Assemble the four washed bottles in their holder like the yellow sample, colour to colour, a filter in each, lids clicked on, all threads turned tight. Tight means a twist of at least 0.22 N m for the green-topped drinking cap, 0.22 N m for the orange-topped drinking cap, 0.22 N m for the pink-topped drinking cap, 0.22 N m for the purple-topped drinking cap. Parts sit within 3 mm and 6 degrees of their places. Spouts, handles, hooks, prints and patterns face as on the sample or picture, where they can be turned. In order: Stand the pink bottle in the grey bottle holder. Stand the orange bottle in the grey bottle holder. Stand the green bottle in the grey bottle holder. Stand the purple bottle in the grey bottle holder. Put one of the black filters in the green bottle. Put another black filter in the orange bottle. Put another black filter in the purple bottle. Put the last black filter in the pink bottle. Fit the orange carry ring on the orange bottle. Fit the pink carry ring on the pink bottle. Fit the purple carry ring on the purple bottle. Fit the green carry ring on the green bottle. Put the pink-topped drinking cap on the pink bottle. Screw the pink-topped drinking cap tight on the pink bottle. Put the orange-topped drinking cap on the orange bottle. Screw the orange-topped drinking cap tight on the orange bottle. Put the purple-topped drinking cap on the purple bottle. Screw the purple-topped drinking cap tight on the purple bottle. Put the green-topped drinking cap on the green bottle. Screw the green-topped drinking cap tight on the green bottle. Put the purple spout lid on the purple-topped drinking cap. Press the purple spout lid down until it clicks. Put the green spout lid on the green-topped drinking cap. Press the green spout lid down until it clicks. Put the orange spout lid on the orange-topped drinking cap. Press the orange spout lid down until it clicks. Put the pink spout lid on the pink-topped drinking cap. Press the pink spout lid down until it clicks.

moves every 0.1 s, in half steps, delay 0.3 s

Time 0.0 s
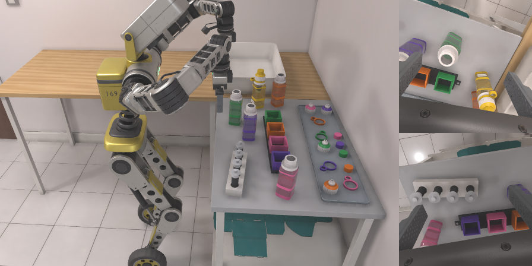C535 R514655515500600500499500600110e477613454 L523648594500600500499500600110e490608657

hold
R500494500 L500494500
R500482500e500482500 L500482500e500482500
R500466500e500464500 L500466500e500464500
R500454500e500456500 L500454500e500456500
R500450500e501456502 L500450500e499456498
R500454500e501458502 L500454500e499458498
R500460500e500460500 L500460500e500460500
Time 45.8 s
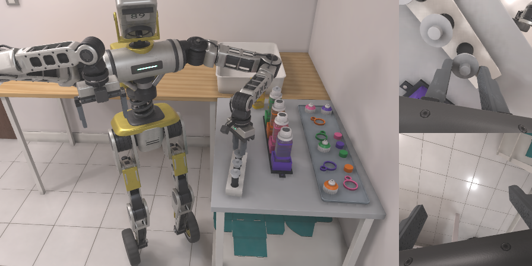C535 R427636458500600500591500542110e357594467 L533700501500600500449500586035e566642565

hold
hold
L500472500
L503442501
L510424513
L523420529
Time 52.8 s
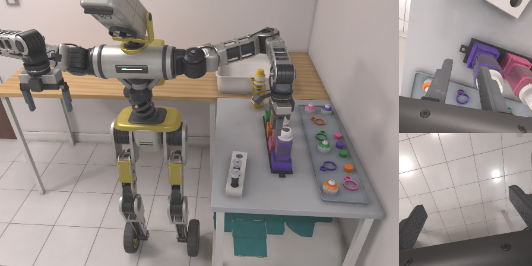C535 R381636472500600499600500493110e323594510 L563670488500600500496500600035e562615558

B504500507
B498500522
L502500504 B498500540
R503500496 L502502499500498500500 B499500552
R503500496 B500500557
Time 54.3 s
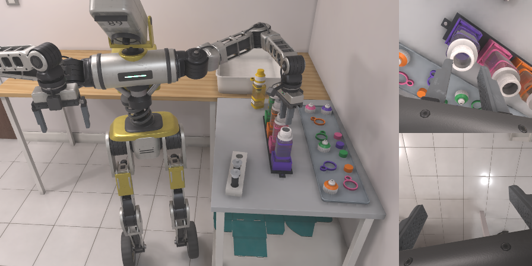C535 R401636449500600500599500517110e335594476 L575670508500600500472500596035e557615578

L450510464500492500500
L432522450500490500500
L422532442500488500500
L416542440500486500500
L416546440500486500500
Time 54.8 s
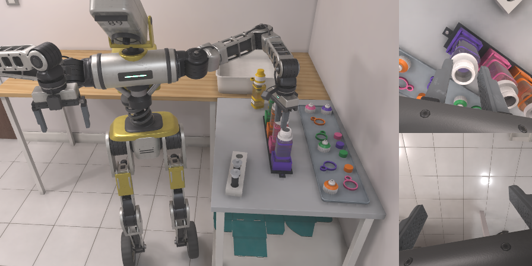C535 R401636449500600500599500517110e335594476 L566673501500600500467500595035e560616573

L418548439498488501500
L418550439498488501500
L419550441500486500500
L423546444500488500500
L436536453498490501500
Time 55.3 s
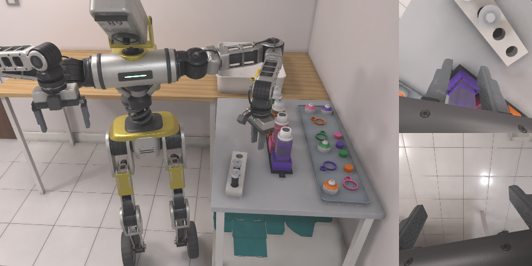C535 R401636449500600500599500517110e335594476 L543685484500600500456500590035e567625552

L453526467498492501500
L474514483
hold
L500500500500500500500
hold
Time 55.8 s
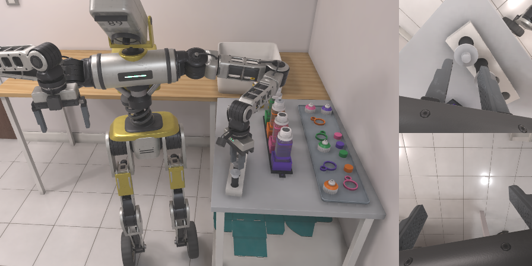C535 R401636449500600500599500517110e335594476 L528694473500600500449500586035e567636534

L502502499
L502514499
L503528501
L501530502
L500526500
hold
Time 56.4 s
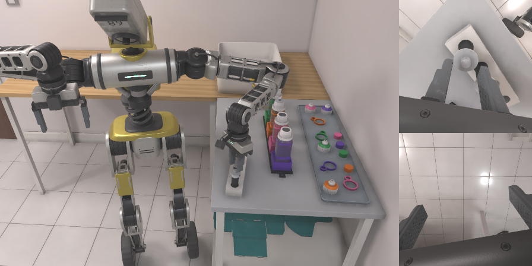C535 R401636449500600500599500517110e335594476 L528697473500600500449500586035e567637534

L500504500
hold
L500500500500500500473
hold
hold
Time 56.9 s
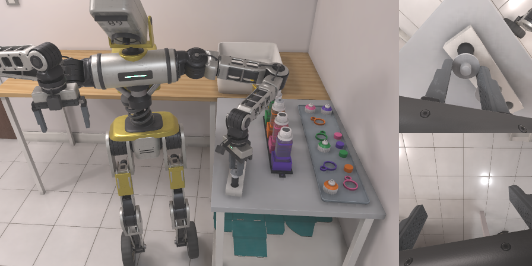C535 R401636449500600500599500517110e335594476 L528701473500600500449500586035e567638534

hold
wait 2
L500470500e503484501
L500438500
L506414504500498500500
L513400509500496500500
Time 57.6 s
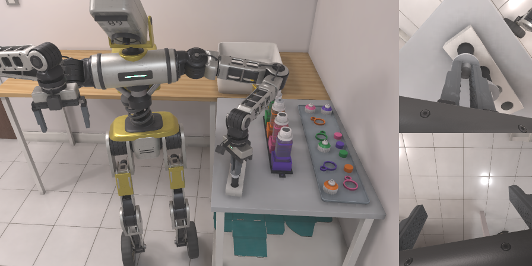C535 R401636449500600500599500517110e335594476 L528698473500600500449500586013e567637534

L529398519500490500500
L544406532503486501500
L560420543503482501500
L571430548500478500500
L578442554500476500500
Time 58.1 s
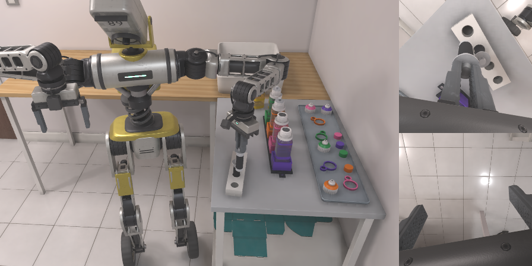C535 R401636449500600500599500517110e335594476 L534672478500600500443500582013e568629540

L582452556500476500500
L585462559502474499500
L588468560501472497500
L589476562499472498500
L584482560500474500500
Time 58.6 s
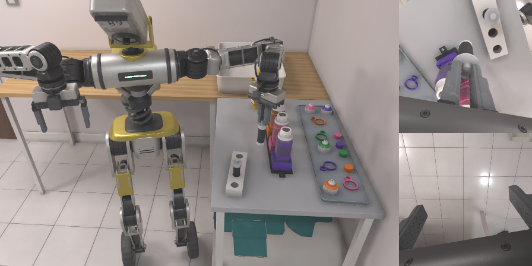C535 R401636449500600500599500517110e335594476 L556657492499600500426500567013e565622561

L570490549502478499500e479472539
L552496535502484499500e482472528
L529498519e490486516
Le497496504
hold
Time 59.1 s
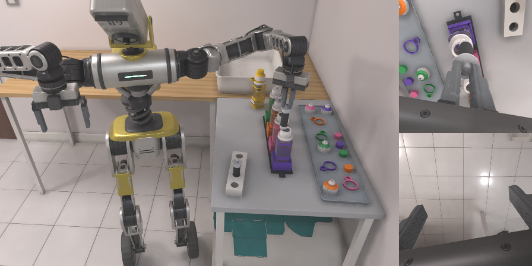C535 R401636449500600500599500517110e335594476 L576653507500600500413500550013e559615575

hold
hold
hold
L499510498
L499524498
L500542500
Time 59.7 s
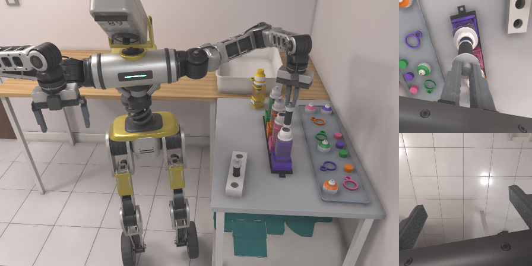C535 R401636449500600500599500517110e335594476 L577653508500600500413500549013e558614575

L500560500
L500578500
L500586500
L498572501
L500548500
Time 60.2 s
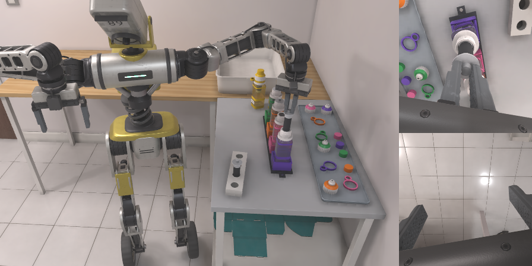C535 R401636449500600500599500517110e335594476 L577664507500600500413500549013e557614576

L500524500
hold
hold
hold
L500502500500500500522
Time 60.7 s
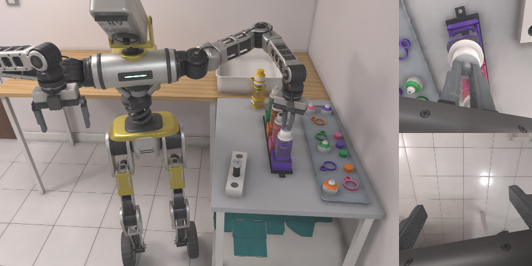C535 R401636449500600500599500517110e335594476 L577678507500600500413500549013e558614576

hold
hold
hold
hold
hold
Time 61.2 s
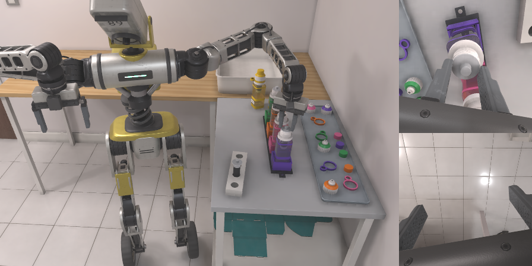C535 R401636449500600500599500517110e335594476 L577678507500600500413500549035e558614576

L500474500
L497454499e498504505
L481460492e501506502
L460480481e505506496
L438506472
L422528466
L414542463
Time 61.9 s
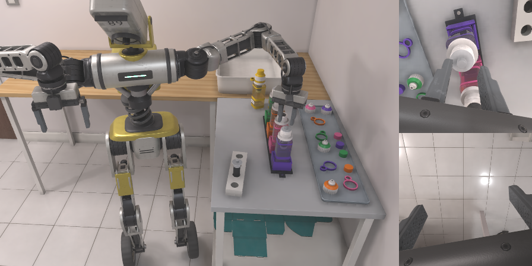C535 R401636449500600500599500517110e335594476 L573671505500600500413500549035e558614576

L414548463
L416550462
L417552464
L417552464
L422548466
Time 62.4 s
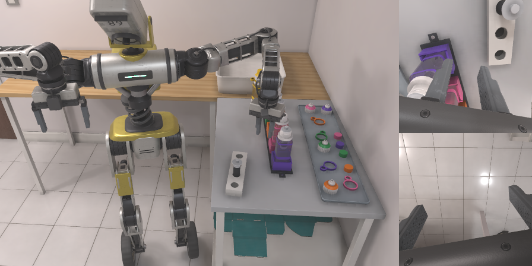C535 R401636449500600500599500517110e335594476 L550681495500600500413500549035e563618566

L436540473
L456530481
L475516490
hold
L500500500
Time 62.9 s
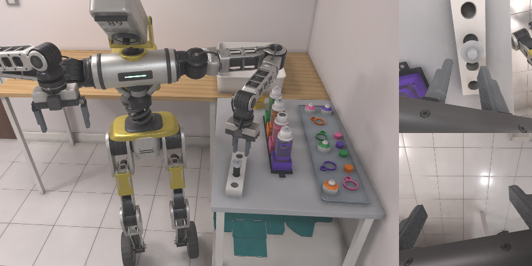C535 R401636449500600500599500517110e335594476 L532693487500600500413500549035e567628549

hold
L503502501
L503516501
L502528504
L501530502
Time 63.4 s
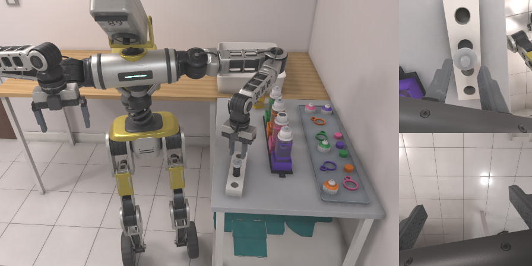C535 R401636449500600500599500517110e335594476 L531694487500600500413500549035e568629548

L500526500
L500514500
hold
L500500500
L500500500500500500473
